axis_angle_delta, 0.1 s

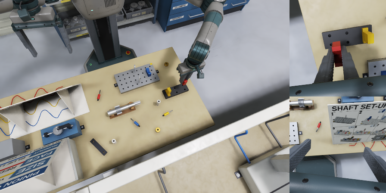R 427 -295 352, 24 -6 -97, -23 -97 0, 128. L 657 274 103, 1 0 -100, -4 -100 0, 17. Camera 960 -148 942, -32 20 -93, 40 92 6

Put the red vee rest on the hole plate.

right position: 0.0 0.0 0.0
left position: -3.5 -5.8 1.4; rotation: 0.07 0.99 -0.12 0.3; gripper: 0.0
